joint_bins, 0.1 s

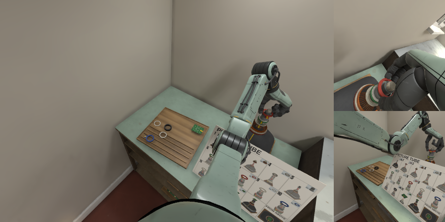R joints 8 56 66 -36 -103 55, 788 -208 272, -1 -1 -100, 23 -97 1, 45, tips 19 23 148, 30 86 149, 8 87 150, -14 52 68. Torso joints 599. Base. Camera 103 34 819, 62 30 -72, 43 -90 0

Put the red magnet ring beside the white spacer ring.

128 130 124 127 127 134 66 128 128 128 128 128 128 128 128 128 128 128 128 128 128 128 128
